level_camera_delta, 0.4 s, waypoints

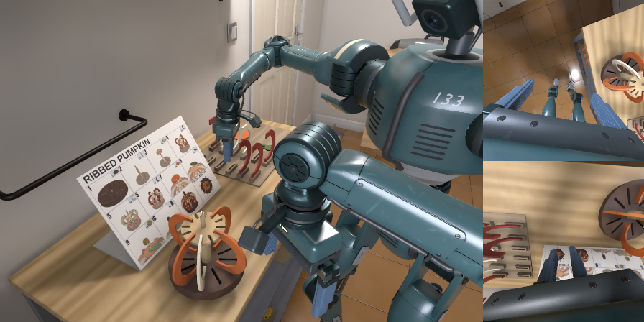R -45 505 815, -4 100 1, -21 0 -98, 24. L 72 393 298, 0 100 0, -49 0 87, 110. Base. Camera 719, 0 54 84, 100 1 0

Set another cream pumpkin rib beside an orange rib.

R519508611492571500500 L500500500 B500500500
